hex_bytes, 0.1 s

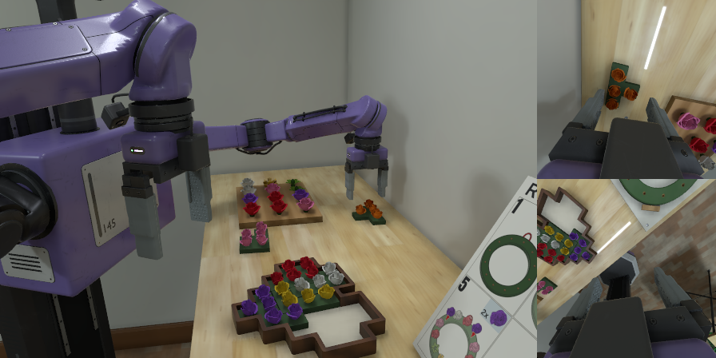R -120 199 448, 0 100 0, -40 0 -92, 94. L 240 374 1013, 0 100 -1, -99 -1 -13, 76. Base. Camera 1208, -1 30 95, 100 5 0

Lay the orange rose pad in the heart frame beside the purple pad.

8008008008008008000007F380280F800800800309800800800
